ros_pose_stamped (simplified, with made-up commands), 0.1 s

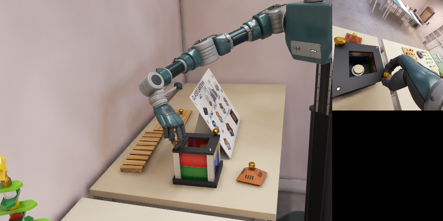R 667 -60 162, 0 1 -100, -3 100 1, 17, tips 16 31 124, 24 63 125, 6 63 125, -10 40 61, -21 40 55. Base. Camera 1222 891 714, -45 -81 -36, -85 51 -9
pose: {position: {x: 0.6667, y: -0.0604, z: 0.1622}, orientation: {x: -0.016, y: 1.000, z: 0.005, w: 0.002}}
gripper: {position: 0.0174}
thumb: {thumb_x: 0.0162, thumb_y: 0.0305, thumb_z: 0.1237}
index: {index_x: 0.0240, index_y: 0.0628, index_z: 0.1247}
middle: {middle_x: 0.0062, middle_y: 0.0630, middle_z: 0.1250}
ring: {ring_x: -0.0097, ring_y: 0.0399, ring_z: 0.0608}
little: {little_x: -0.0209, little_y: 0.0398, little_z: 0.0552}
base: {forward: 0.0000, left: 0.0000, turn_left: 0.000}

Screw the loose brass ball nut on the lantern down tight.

pose: {position: {x: 0.6666, y: -0.0601, z: 0.1623}, orientation: {x: 0.067, y: 0.998, z: 0.001, w: 0.001}}
gripper: {position: 0.0022}
thumb: {thumb_x: 0.0154, thumb_y: 0.0446, thumb_z: 0.1197}
index: {index_x: 0.0230, index_y: 0.0574, index_z: 0.1236}
middle: {middle_x: 0.0060, middle_y: 0.0556, middle_z: 0.1226}
ring: {ring_x: -0.0098, ring_y: 0.0399, ring_z: 0.0586}
little: {little_x: -0.0208, little_y: 0.0398, little_z: 0.0537}
